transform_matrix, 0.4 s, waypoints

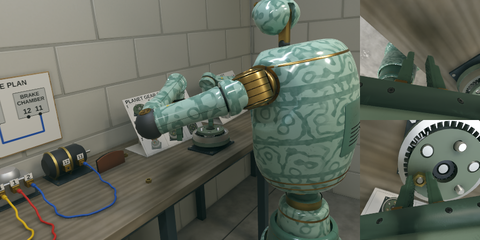R 517 -147 108, 0 -1 -100, -51 86 -1, 22. L 430 180 156, 1 -1 -100, 57 -82 1, 22. Base. Camera -351 1011 557, 65 -70 -28, -75 -66 -9
right matrix: -0.858 -0.513 -0.004 0.517 -0.513 0.858 -0.009 -0.147 0.009 -0.006 -1.000 0.108; gripper: 0.022
left matrix: 0.822 0.569 0.009 0.430 0.569 -0.822 -0.010 0.180 0.002 0.013 -1.000 0.156; gripper: 0.022
base: 0.000 0.000 0.000

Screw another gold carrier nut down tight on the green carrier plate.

right matrix: -0.856 -0.518 -0.005 0.516 -0.518 0.856 -0.010 -0.148 0.010 -0.006 -1.000 0.106; gripper: 0.037
left matrix: 0.822 0.569 0.009 0.430 0.569 -0.822 -0.009 0.180 0.002 0.013 -1.000 0.157
